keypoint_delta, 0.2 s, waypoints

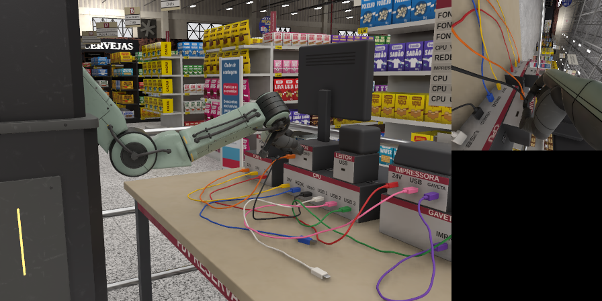R 199 223 1205, 69 58 43, -48 -7 87, 7, tips 19 37 129, 24 72 132, 8 55 74, -13 52 66. Base. Camera 382, 0 18 98, 100 1 0

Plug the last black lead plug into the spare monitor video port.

R500500500497499505504500493t502510496i502488493m500499501r500499501 B500500500
